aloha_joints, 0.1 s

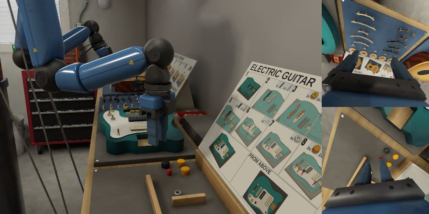R joints 36 0 110 0 -110 19, 362 -420 981, 0 1 -100, 82 58 1, 27. L joints 21 -21 140 8 -98 -18, 352 286 1056, 37 0 -93, 0 100 0, 94. Torso joints 830. Base. Camera 151 -1036 1260, 32 90 -28, 94 -33 1
[0.362, -0.363, 2.439, 0.137, -1.715, -0.320, 1.00, 0.633, 0.001, 1.916, 0.008, -1.921, 0.325, 0.29, 0.830, 0.000, 0.000, 0.000]

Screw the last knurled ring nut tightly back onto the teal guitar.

[0.360, -0.363, 2.439, 0.136, -1.715, -0.319, 1.00, 0.726, 0.107, 1.767, 0.003, -1.872, -0.007, 0.29, 0.830, 0.000, 0.000, 0.000]
